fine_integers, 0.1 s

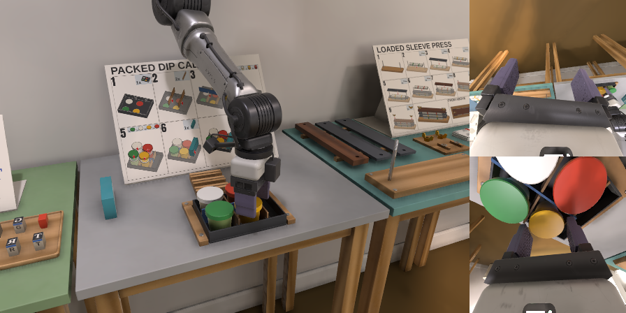R 170 -223 860, 0 0 -100, -91 42 0, 62. L 440 179 1056, 0 0 -100, 0 -100 0, 94. Base. Camera 760 -262 1231, -91 1 -42, 1 100 -1
16952,-22342,85958,-16854,26511,-23,6161,43994,17891,105645,31415,8,-3,9400,0,0,0

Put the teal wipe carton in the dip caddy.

16747,-22798,87758,-16622,26658,-23,6161,43981,17875,105635,31412,10,-9,9400,2,13,1
